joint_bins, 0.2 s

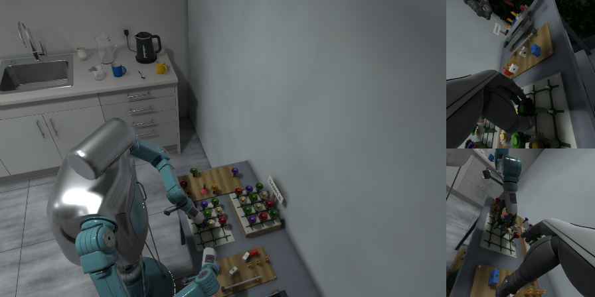R joints 28 49 -29 105 94 -66 -53, 412 -186 193, 5 25 -97, 19 95 26, 96, tips 15 -12 123, 21 106 124, 4 106 125. L joints 33 28 -69 117 5 -76 29, 385 56 96, 19 22 -96, -75 66 0, 37, tips 15 -21 124, 22 -72 125, 4 -72 125. Torso joints 427. Base. Camera 343 -749 1424, 11 70 -70, 99 -9 6

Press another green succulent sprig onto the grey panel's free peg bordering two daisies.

128 128 128 128 128 128 128 255 128 128 128 128 128 128 128 128 128 126 127 127 125 126 131 129 60 128 128 128 128 128 128 128 128 128 128 128 128 128
